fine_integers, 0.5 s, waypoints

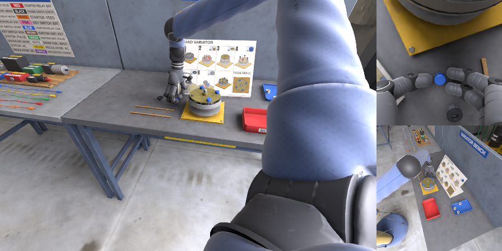R 748 -564 7, -1 9 -100, -24 97 9, 24, tips 0 -24 159, 15 22 160, -15 23 160. Base. Head -43 39. Camera 118 -66 483, 57 -53 -63, -68 -73 0
74843,-56402,740,3753,-31140,-1363,2409,0,-2398,15863,1517,2232,15995,-1517,2291,16044,0,0,0,-7481,6775

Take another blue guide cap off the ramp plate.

72644,-57832,9207,3756,-31139,-1359,2452,0,-2415,15822,1517,2285,16013,-1517,2263,16041,0,0,0,-7475,6775
